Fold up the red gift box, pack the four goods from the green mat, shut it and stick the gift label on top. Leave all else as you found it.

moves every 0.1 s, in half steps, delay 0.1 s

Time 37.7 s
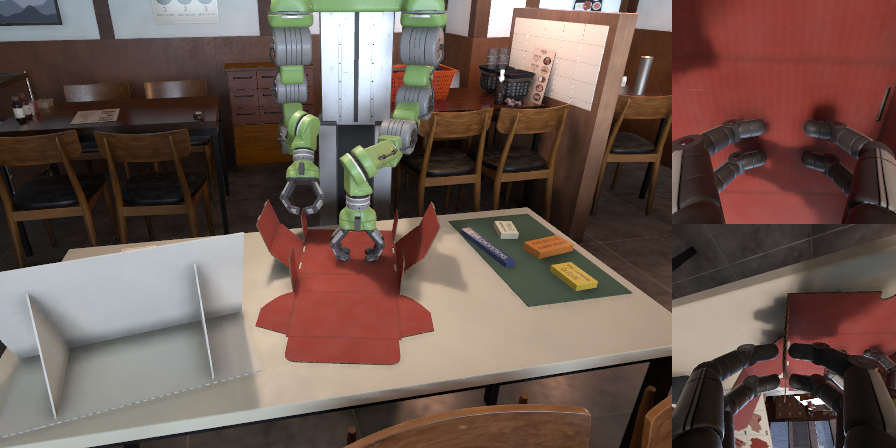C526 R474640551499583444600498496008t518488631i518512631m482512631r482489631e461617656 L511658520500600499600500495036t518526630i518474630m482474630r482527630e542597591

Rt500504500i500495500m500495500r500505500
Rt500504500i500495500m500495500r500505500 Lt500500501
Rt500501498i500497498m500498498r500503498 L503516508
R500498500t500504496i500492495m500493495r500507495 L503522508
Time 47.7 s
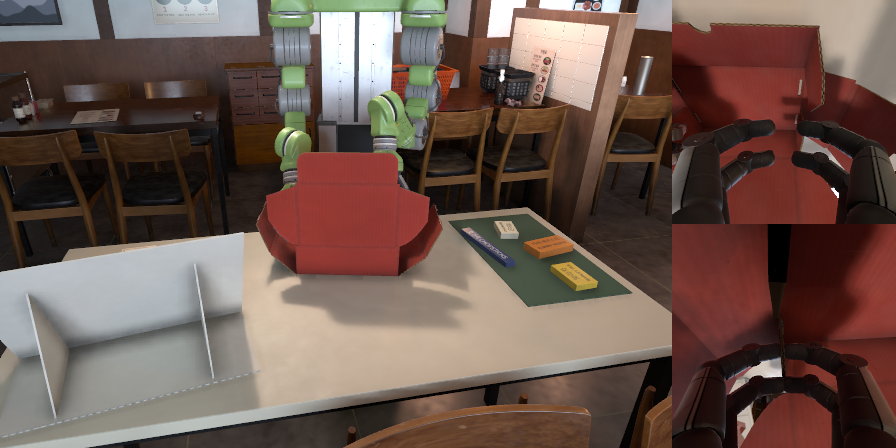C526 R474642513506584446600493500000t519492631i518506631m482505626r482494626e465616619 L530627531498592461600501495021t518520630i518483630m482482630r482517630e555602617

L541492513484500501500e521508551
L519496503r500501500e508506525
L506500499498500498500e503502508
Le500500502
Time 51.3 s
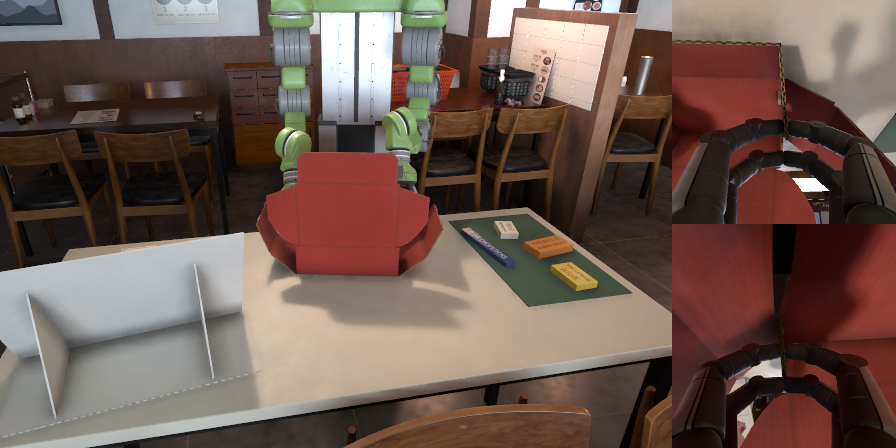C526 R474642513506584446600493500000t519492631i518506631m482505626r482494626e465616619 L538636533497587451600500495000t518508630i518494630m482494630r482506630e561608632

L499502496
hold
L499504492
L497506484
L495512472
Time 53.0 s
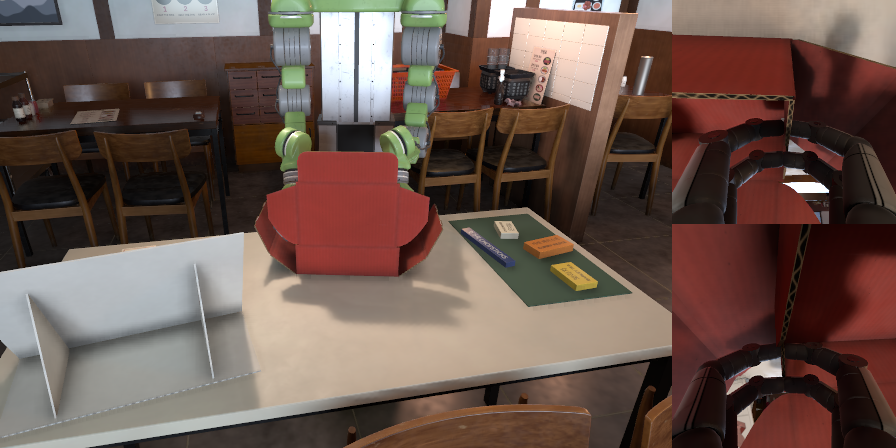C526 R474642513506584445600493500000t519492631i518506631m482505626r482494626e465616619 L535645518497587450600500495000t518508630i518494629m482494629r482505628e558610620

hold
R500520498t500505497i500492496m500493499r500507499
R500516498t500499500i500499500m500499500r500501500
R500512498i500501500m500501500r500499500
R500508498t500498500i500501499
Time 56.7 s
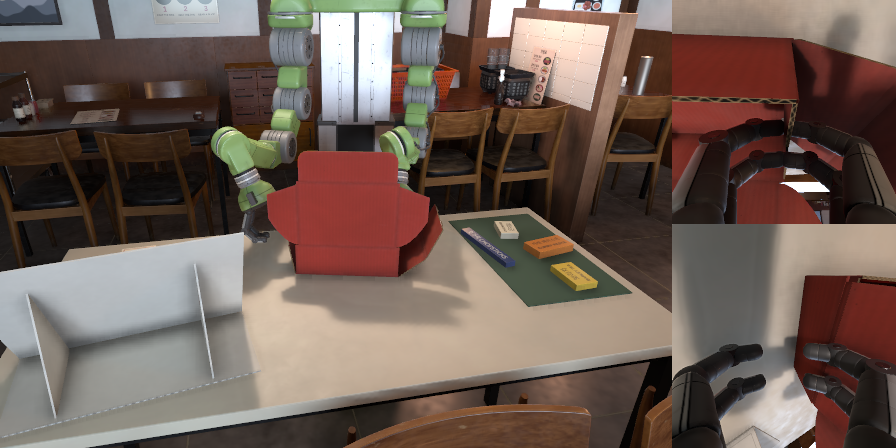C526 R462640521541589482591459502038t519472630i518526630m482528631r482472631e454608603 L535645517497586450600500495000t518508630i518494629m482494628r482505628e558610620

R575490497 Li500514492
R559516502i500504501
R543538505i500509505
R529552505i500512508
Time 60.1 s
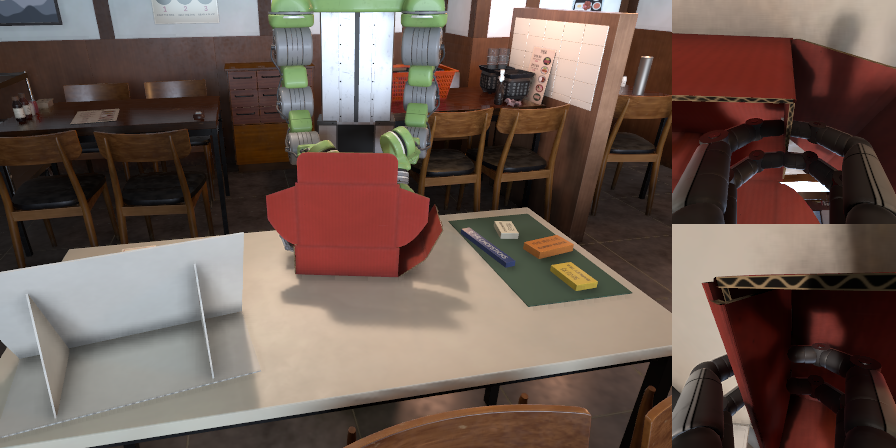C526 R474654521474595483597525494006t519489628i518511625m482510625r482487628e473609604 L535645517497586450600500495000t518508630i518494630m482494628r482505628e558610620

R496508503502498498500t500499500r500499500e496496501
R498494498t500498499i500502500m500502500r500499499e498492498
R499488496500500498500t500497499i500502500m500502500r500498499e500490498 Le500500500
R501482496500500490500t500496500i500503500m500503500r500497500
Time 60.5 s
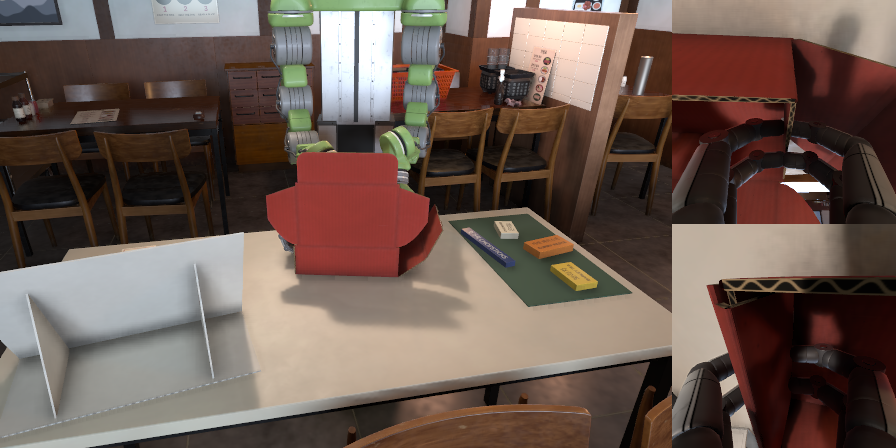C526 R474654521476596484597524495011t519487628i518514625m482512625r482486628e472609605 L535645517497586450600500495000t518508630i518494630m482494628r482505628e558609620

R502474498501500480500m500503500r500498500
R500468498499500472500
R500466500499500468500
R500474498498500474500
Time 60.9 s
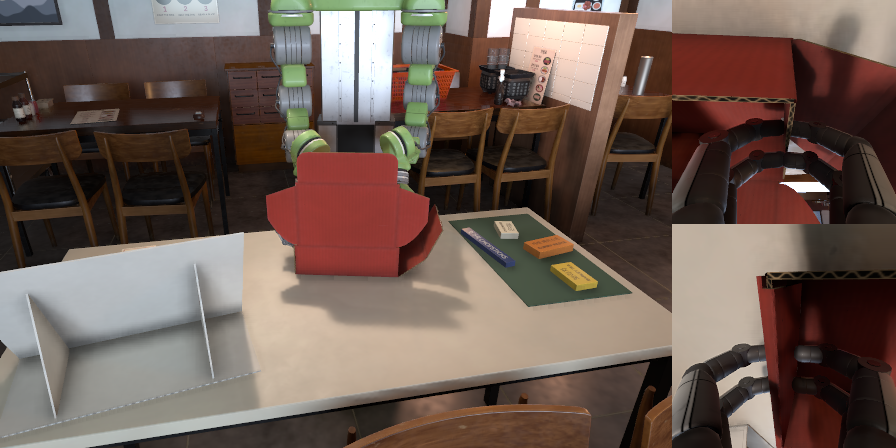C526 R475648521491598483599508495018t519484628i518518626m482516626r482484628e470607604 L535645517497587450600500495000t518508630i518494630m482494628r482505628e558609620

R500488498
Ri500498499m500499499
hold
Ri500497499m500498499
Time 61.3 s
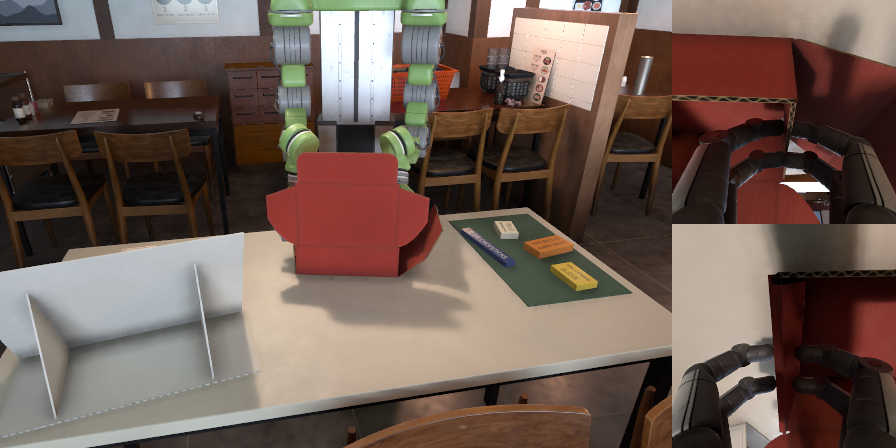C526 R475646520499598482600500494018t519484628i518518626m482516626r482484628e468607604 L535645517497587450600500495000t518508630i518494630m482494628r482505628e558609620

R500500500490500500500t499497502i500501505m500504505r500497503
R498496502470500501500i500501506m500505507
R499494506454498504500i500501506m500504505
R501492506448498503500i500500504
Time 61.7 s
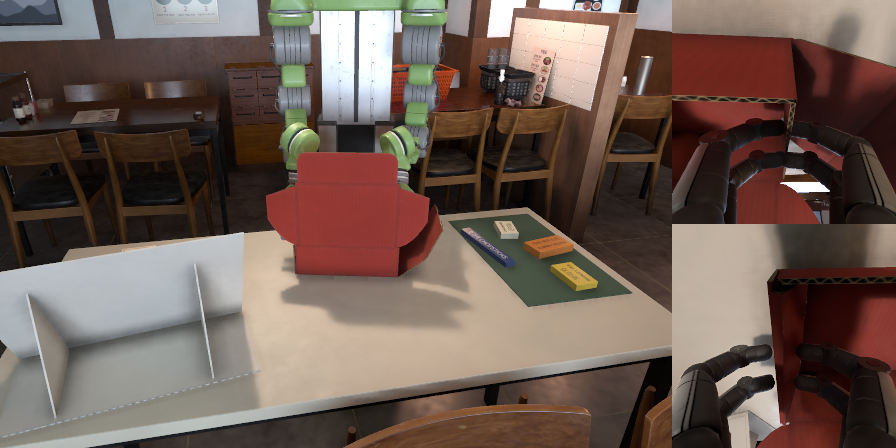C526 R475645520498595469600500494023t518481630i518520631m482519631r482481630e468610609 L535645517497587450600500495000t518508630i518494630m482494628r482505628e558609620

R503490504446500503500i500499502
R503490504445500501500i500498500
R503492504445500501500
R500494502446500503500i500497498
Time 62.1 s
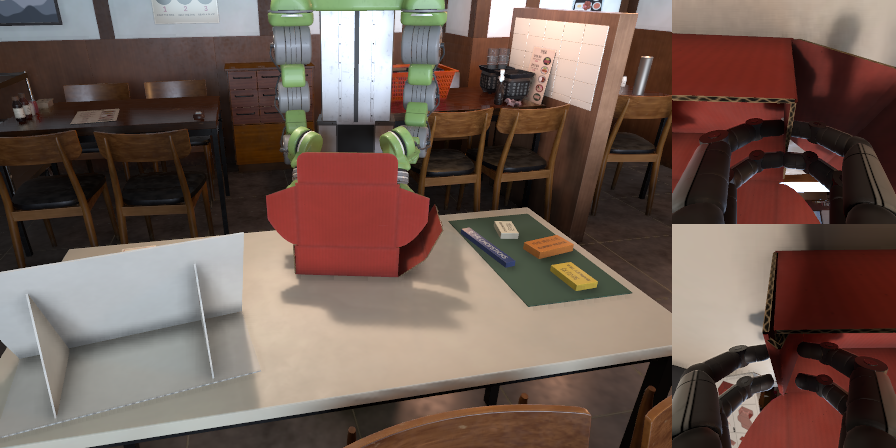C526 R475642521497577436600500495024t518480630i518521633m482520631r482481631e466618630 L535645517497587450600500495000t518508630i518494630m482494628r482505628e558609620

R500494502456500501500t500505501i500496498m500494500r500505500
R498494502473502496500i500496498
R496496501487504494500t500504500i500497498r500505500
R494498499493504495500t500503499m500494499r500505499
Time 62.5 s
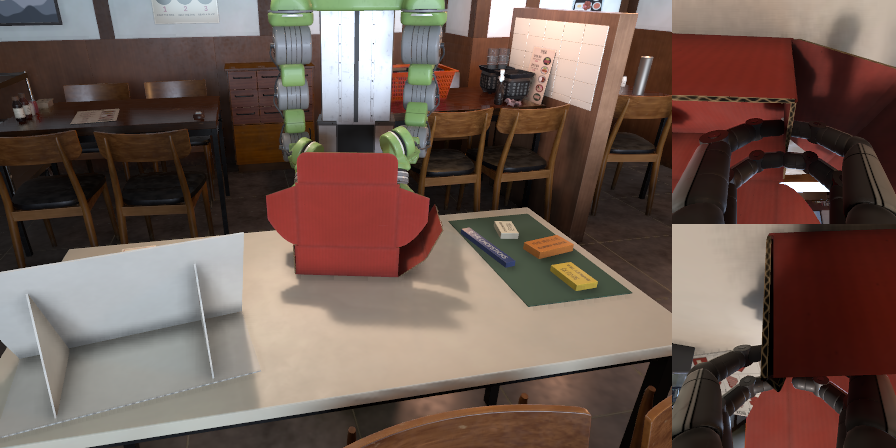C526 R475640521496558418600498493019t518485631i518520632m482515631r482485631e463620645 L535645517497587450600500495000t518508630i518494630m482494628r482505628e558609620

R496498499497502496500t500503500m500494500r500505500
R498500498r500505500
Rt501500500i500498499m500495500r500505500
Rt500498500m500494500r500505500
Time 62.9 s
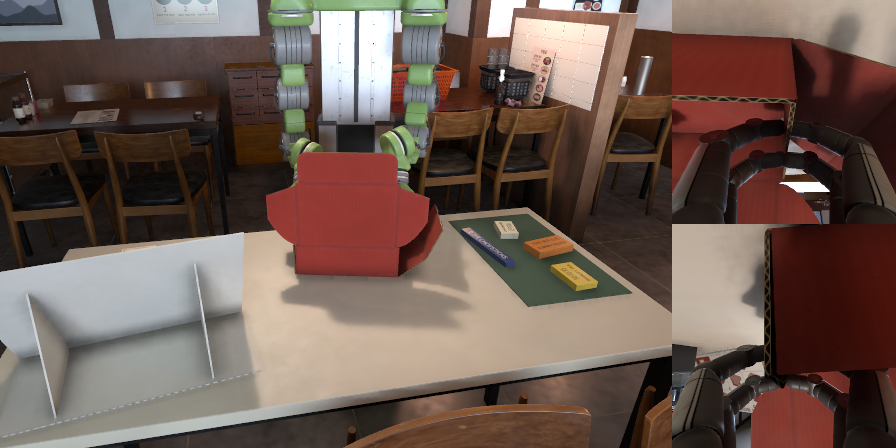C526 R474639521496556417600496492017t518487631i518520632m482509631r482490631e463620646 L535645517497587450600500495000t518508630i518494630m482494628r482505628e558609620

Rr500505500
Rt500503498i500493496m500496497r500504497
Rt500510494i500484491m500488490r500512491
Rt500515491i500476485m500481484r500519485
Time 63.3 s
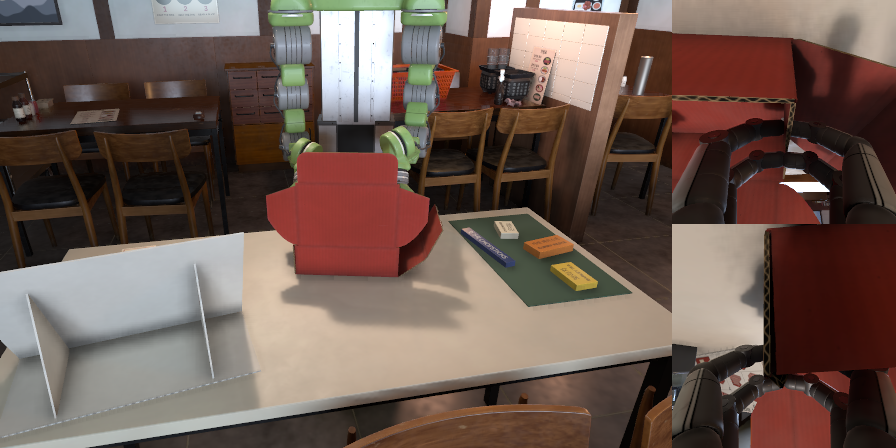C526 R474639521496556417600496492016t518487630i518519631m482506631r482493630e463620646 L535645517497587450600500495000t518508630i518494630m482494628r482505628e558609620

R498502498t500514491i500478486m500480484r500519485
Rt500513492i500482490m500479485r500520486
R500508500506500499500t500511493i500485492m500481487r500518488
R500522500518500499500t500510494i500486493m500483489r500516490
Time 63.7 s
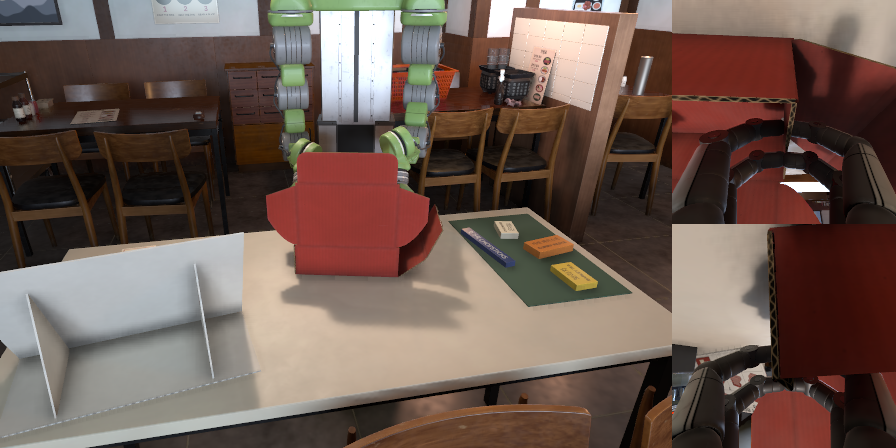C526 R474640521496556418600496492005t518491629i518512628m482505629r482495629e463620646 L535645517497586450600500495000t518508630i518494630m482494628r482505628e558609620

R498538500528500499500i500487494m500484490r500515491
R498554500534502498500t501511493i500486492m500482489r500517489
R498562502533498503500t501512492i500483488m500480488r500519489
R501562504524492512500t501512491i500482487m500478488r500519489
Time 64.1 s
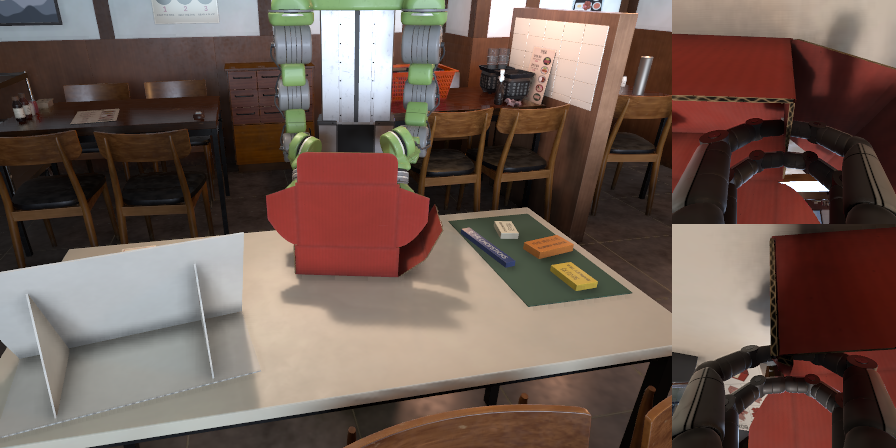C526 R474640521496567426600497492004t518491630i518511629m482506627r482495626e464620640 L535645517497586450600500495000t518508630i518494630m482494629r482505628e558609619

R503562504517486519500t500513491
R503564504516484522500i500481487m500479490
R503564506515488518500
hold
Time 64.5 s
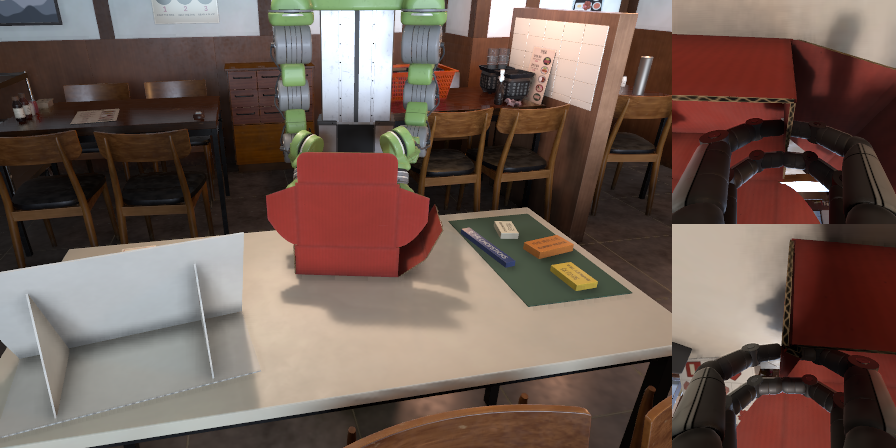C526 R474640521494570429600509501005t519492630i518513630m482503626r482492625e465619637 L535645517497586450600500495000t518508630i518494630m482494629r482505628e558609619

hold
R501566504515498504500
R501568504517498503500
R501568504517498503500
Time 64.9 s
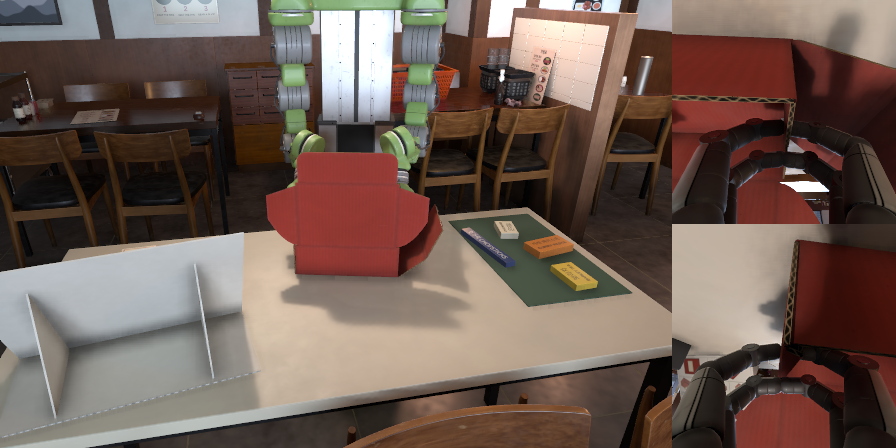C526 R474640521493570429599511502005t519492630i518513630m482502626r482491625e465619636 L535645517497586450600500495000t518508630i518494630m482494629r482505628e558609619

R501570506517496505500
R503570506516492509500
R503570506516490513500
R503570506515488518500
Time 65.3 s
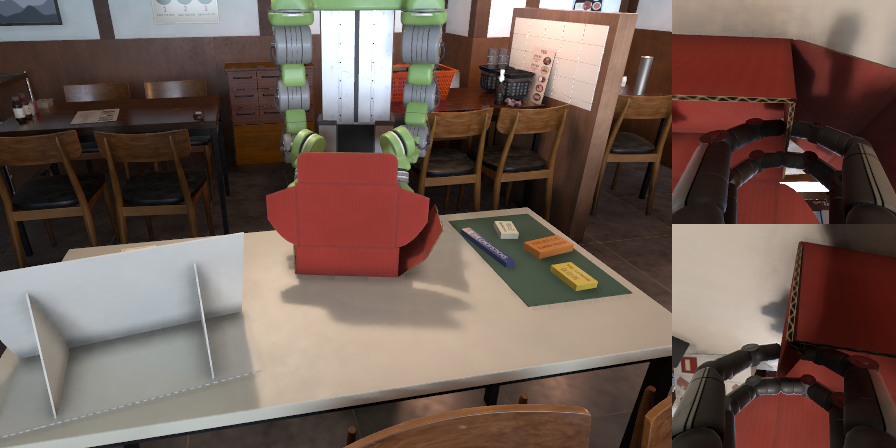C526 R475641521493571430599515505005t519492630i518513630m482502625r482490625e465619635 L535645517497586450600500495000t518508630i518494630m482494629r482505628e558609619

R503570506515488518500
hold
hold
hold
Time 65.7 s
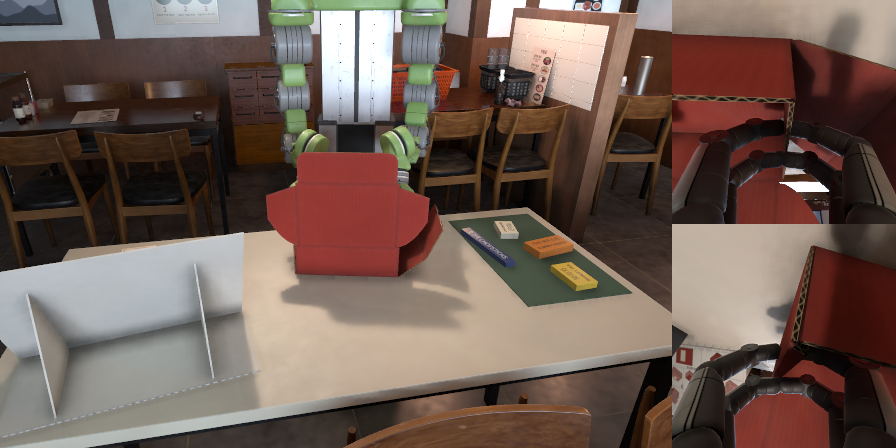C526 R475641521490572431597523510006t519491630i518514630m482502626r482490625e465619635 L535645517497586450600500495000t518508630i518494630m482494629r482505628e558609619

R500532502492498499500
R498502500477502494500
R496496499479512481500
R493498497488520467500i500479486m500481486r500523487
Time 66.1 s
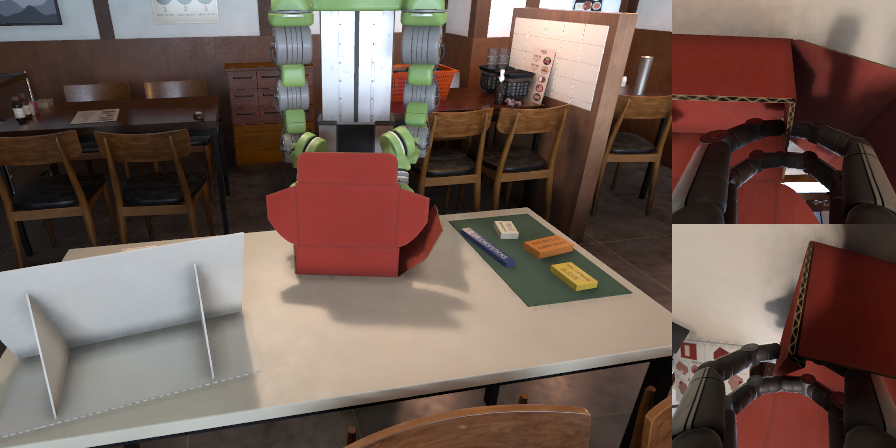C526 R475640521492564424598520506006t519491631i518513630m482503629r482492628e464620640 L535645517497587450600500495000t518508630i518494630m482494628r482505628e558609620

R493498495495524458500t499514489i500479486m500479485r500523485
R494502499499524460500
R494516499510516474500t500515489i500481487m500478484r500523485
R498534500520506488500
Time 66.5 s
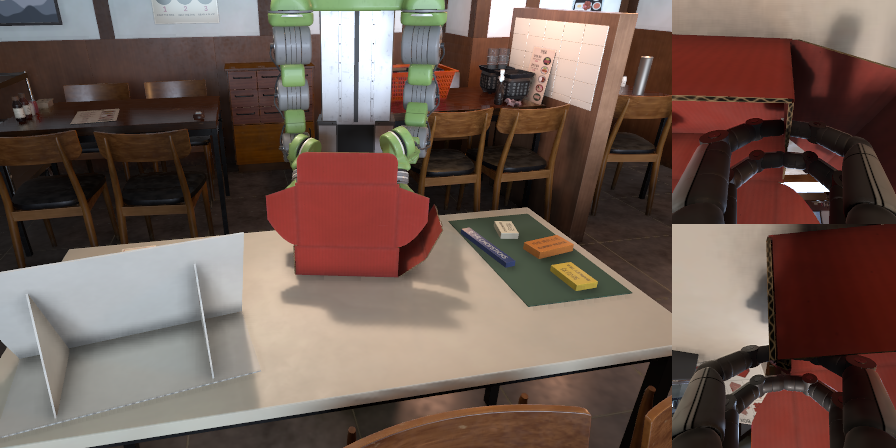C526 R474640521497563422599493490004t518491631i518511630m482505630r482494629e464620643 L535645517497587450600500495000t518508630i518494630m482494628r482505628e558609620

R498552502526502498500
R501566504529500501500
R501570504526494508500 L500522500
R503570504521488517500
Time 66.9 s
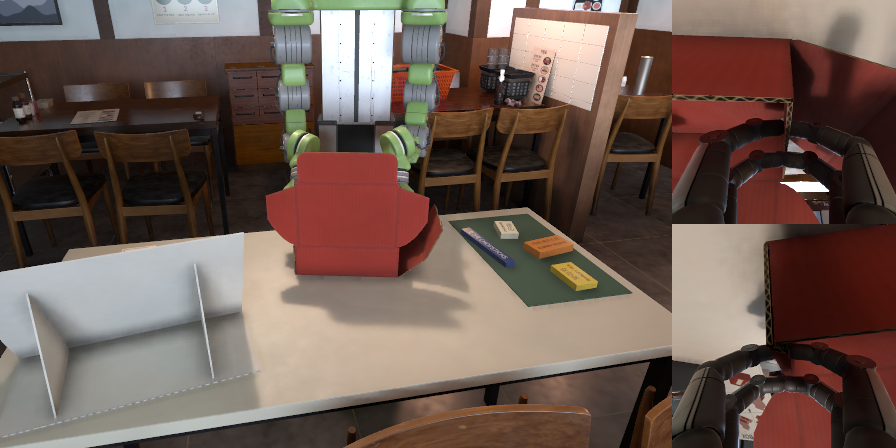C526 R474640521497571429599493489004t518491631i518511630m482505627r482495627e464619637 L535645517497586450600500495000t518508630i518494630m482494629r482505628e558609619

R505570505518484521500
R505570505516484522500
R505570507515488516500
hold
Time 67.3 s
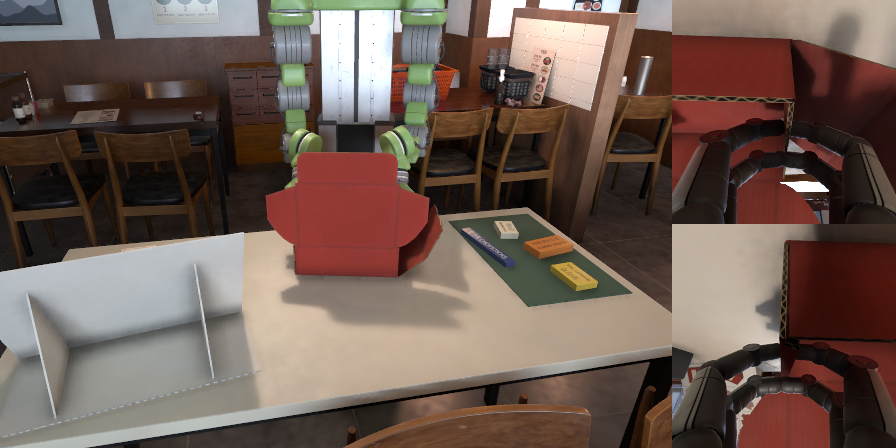C526 R474640520495571430600505498004t519493631i518513630m482502627r482491627e465619635 L535645517497586450600500495000t518508630i518494630m482494629r482505628e558609619

hold
R503570508516492511500
R505570507516486520500i500478485m500481488r500525488
R507570507516482524500
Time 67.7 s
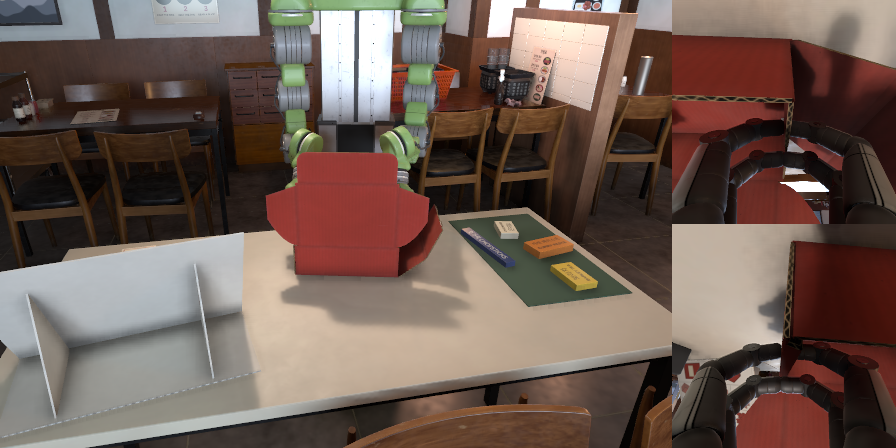C526 R474640520494572430599510502005t519493631i518513630m482502627r482491627e465619635 L535645517497586450600500495000t518508630i518494630m482494629r482505628e558609619

R507570507516484524500
R505570507515488516500
R503568508514494508500
hold
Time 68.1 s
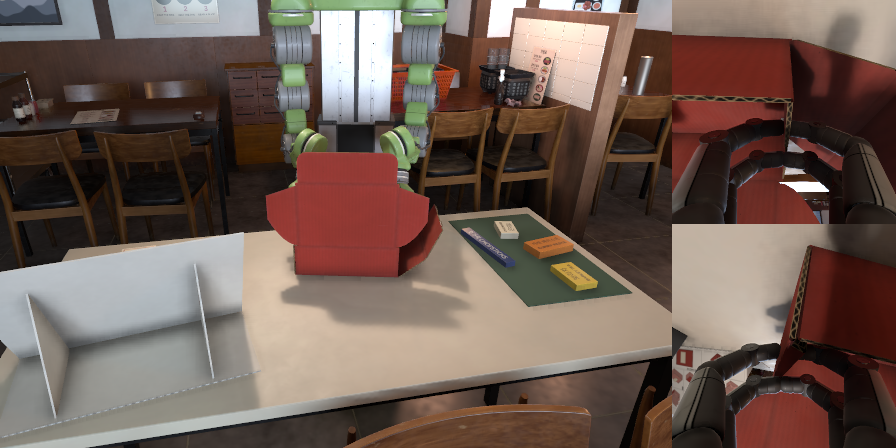C526 R475640521491572431597521510006t519491631i518513630m482502627r482491627e465619634 L535645517497586450600500495000t518508630i518494630m482494629r482505628e558609619

hold
R499552506501504492500
R497534505489510482500
R496518503482512477500
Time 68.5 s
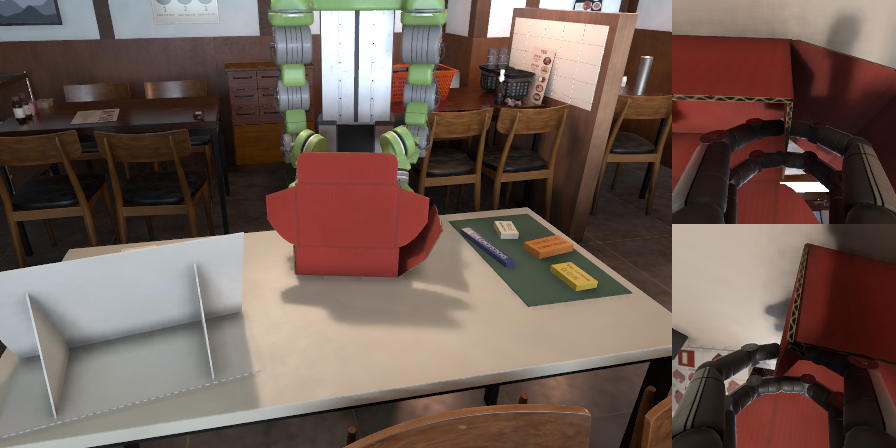C526 R475640521493569428598517506005t519491631i518512630m482503628r482492627e465619636 L535645517497587450600500495000t518508630i518494630m482494629r482505628e558609619

R496504501482514477500t500512492i500484490m500484490r500519491
R498504498495512481500t500504497i500495497m500492496r500506496
R497506496514510485500t500500499i500501500m500498498r500498498
R499514494535506492500t500498500i500503500m500499498r500497498
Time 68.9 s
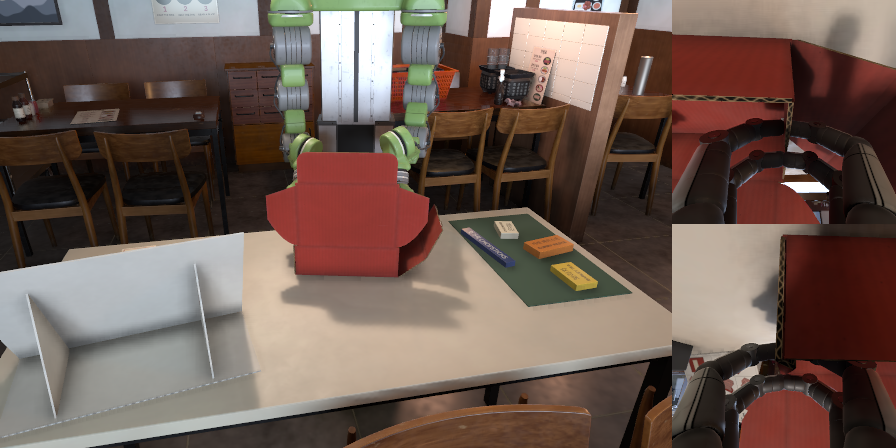C526 R474640521496564423600502497004t519490631i518511630m482505630r482494629e464620642 L535645517497587450600500495000t518508630i518494630m482494628r482505628e558609620

R501520494550504496500t500498500i500503500m500500499r500497499
R499526494558502496500t500498500i500502500m500502501r500498500
R497534494560500498500t500495500i500505500m500508504r500495501
R499540492562498498500t499494500i500506500m500515507r500492504
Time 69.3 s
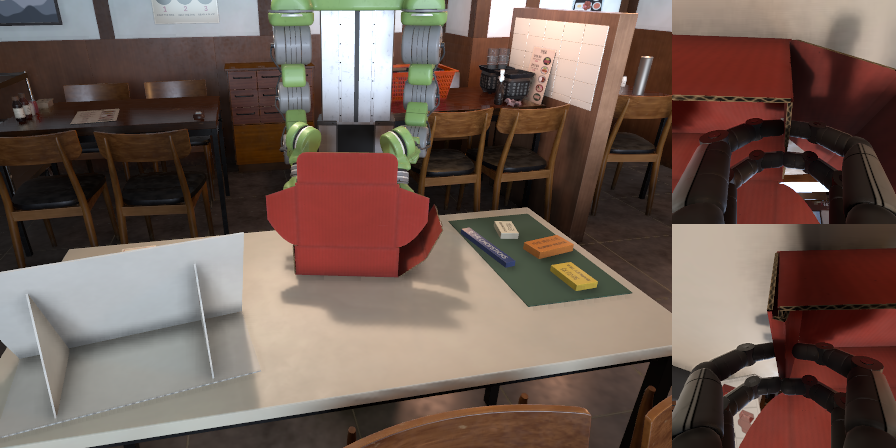C526 R474641521497585448600500494013t519487632i518516631m482504623r482490626e466617626 L535645517497587450600500495000t518508630i518494630m482494629r482505628e558609620

R499548492562500498500t499496498i500506499m500518509r500490506
R499560494547500500500t500499499i500503500m500519511r500488509
R499574496529500503500t500501499i500499500m500520513r500489510
R498588500521500505500m500518515
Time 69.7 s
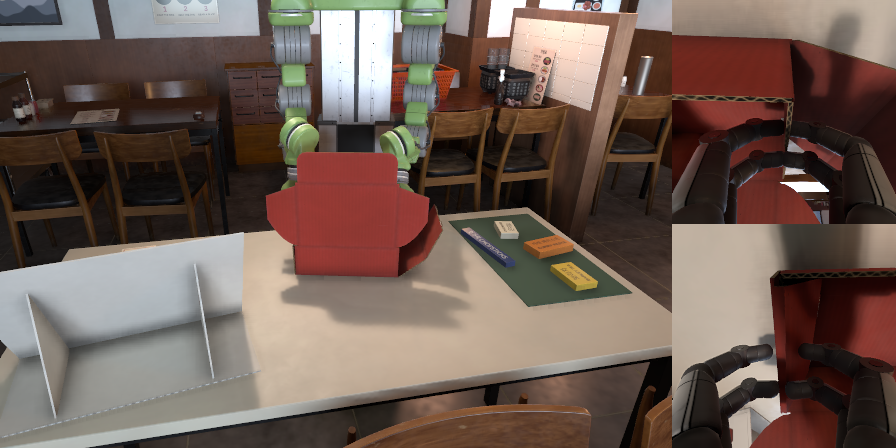C526 R474642520498597476600501494024t518482631i518522630m482510618r482487619e468608606 L535645517497586450600500495000t518508630i518494630m482494629r482505628e558609619

R498596502521500503500t500505500m500513515r500489515
R498506490502500500500t500501500i500498500m500510516r500492516 L498506490502500500500
R496506490t500497500m500512519r500491519
Rt500496500r500490516
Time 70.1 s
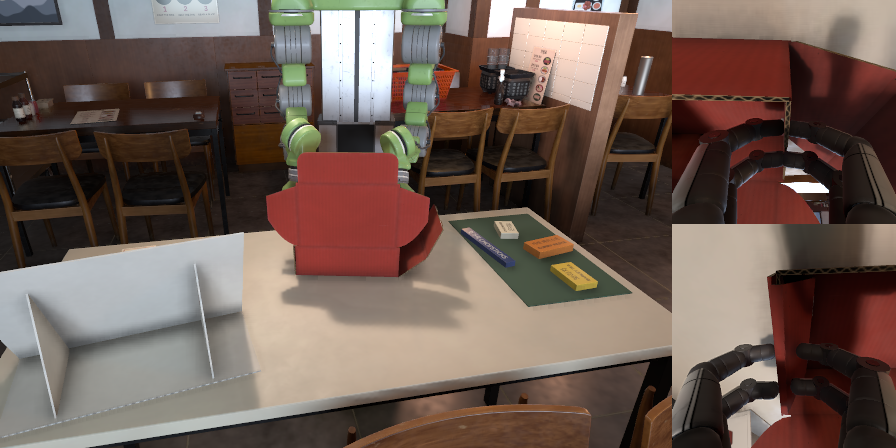C526 R474641519497597476600502494019t518485631i518520631m482518628r482485624e468607604 L535644517497587450600500495000t518508630i518494630m482494629r482505629e558609619

Rt500497500m500500501r500497504
R501496504m500497498r500502498
Ri500498500
hold
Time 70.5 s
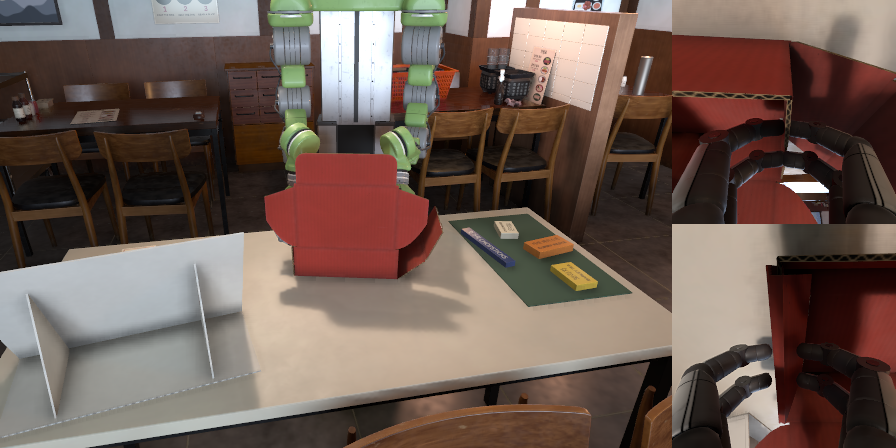C526 R474644518497598479600502494023t518481631i518520631m482520632r482479632e468608604 L535644516497587450600500495000t518508630i518494630m482494629r482505629e558609619

Rr500501499
hold
Ri500497499
hold
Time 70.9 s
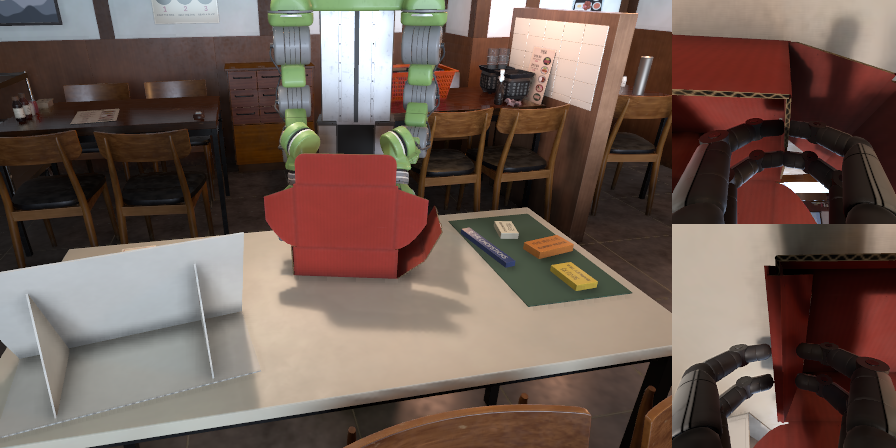C526 R474644518497598479600502494023t518481631i518520631m482519631r482480631e468608604 L535644516497587450600500495000t518508630i518494630m482494629r482505629e558609619

R500502502502500500500t500496500i500501499m500504500r500496500e501510494 L501510504e500514500
R507508505506502499500t500495500i500503499m500505500e501508492 L501514504
R510516509508502497500i500504499r500496500 L499518504
R509522505i500504500
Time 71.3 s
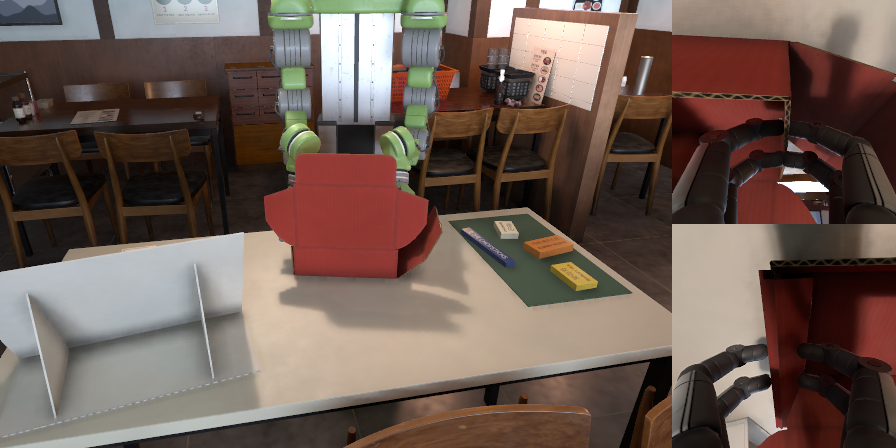C526 R475645519497598481600501493028t518477631i518522630m482523631r482478631e468609603 L535644516497587450600500495000t518508630i518494630m482494629r482505629e557610619

R505528503
R504528501
R502526500t500502500i500499500m500499499r500501500
R500522500i500498500
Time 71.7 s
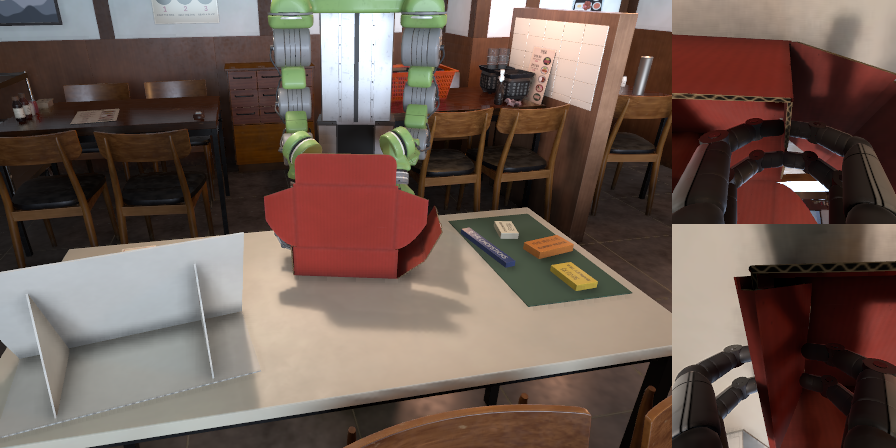C526 R476651519498598482600501493033t518476631i518525630m482524631r482476631e468610604 L535644516497586450600500495000t518508630i518494630m482494629r482505628e557610619

R498516500t500504500i500501501m500496500r500504500
R496510501t500503499i500496499m500495498r500504498
R496506501t500508496i500487494m500487494r500513494
R494504501t500513493i500479489m500480489r500519489
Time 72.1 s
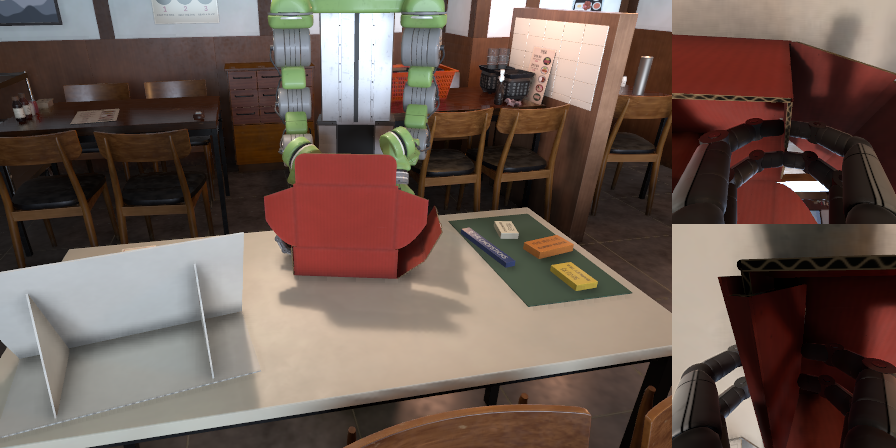C526 R476654519498598482600501493028t518480630i518523630m482521630r482480630e468611604 L535644516497586450600500495000t518508630i518494630m482494629r482505628e557610619

R494504501t500513493i500480489m500481489r500519489
R496502501t500512495i500485493m500486494r500517491
Ri500490498m500490497r500515494
R500498502t500508497i500490497
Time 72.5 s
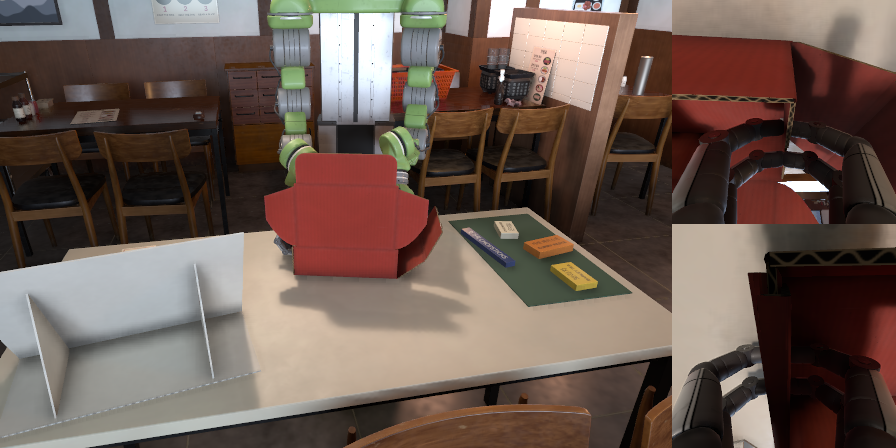C526 R474655519498598483600500493006t518488627i518510624m482510625r482488626e468611605 L535645516497586450600500495000t518508630i518494630m482494629r482505628e557610619

Ri500491496m500491496r500513493
Rt500504498i500495498m500495498r500509495
Rt500505497i500492496m500492497r500512493 Lt501492495i500514491
R500502500t500508495i500489493m500489494r500515490
hold
Ri500488493
R498502500
hold
